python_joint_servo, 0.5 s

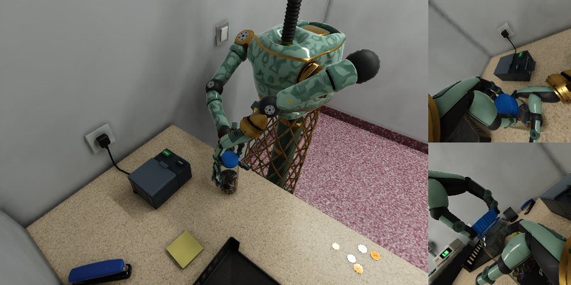R joints 57 -4 85 63 112 -25 -138, 438 215 1017, -1 100 0, 100 1 0, 81, tips 13 -10 103, 18 88 105, 4 90 105. L joints 150 39 21 112 -76 -25 34, 439 189 1075, 0 0 -100, -94 33 0, 41, tips 17 -12 104, 21 -65 105, 3 -66 105. Torso joints 763. Camera 730 561 1615, -38 -59 -71, -83 56 -2
right.servo_j([0.997, -0.062, 1.484, 1.107, 1.949, -0.434, -2.413])
right.gripper.move(0.081)
right.move_thumb(0.013, -0.010, 0.103)
right.move_index(0.018, 0.088, 0.105)
right.move_middle(0.004, 0.090, 0.105)
left.servo_j([2.617, 0.688, 0.369, 1.959, -1.327, -0.445, 0.588])
left.gripper.move(0.041)
left.move_thumb(0.017, -0.012, 0.104)
left.move_index(0.021, -0.065, 0.105)
left.move_middle(0.003, -0.066, 0.105)
torso.move(0.763)

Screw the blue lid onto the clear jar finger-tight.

right.servo_j([0.996, -0.062, 1.484, 1.109, 1.953, -0.437, -2.418])
right.move_index(0.018, 0.089, 0.104)
left.servo_j([2.619, 0.686, 0.367, 1.960, -1.331, -0.442, 0.593])
left.gripper.move(0.026)
left.move_thumb(0.019, -0.056, 0.087)
left.move_index(0.017, -0.037, 0.097)
left.move_middle(0.004, -0.049, 0.100)
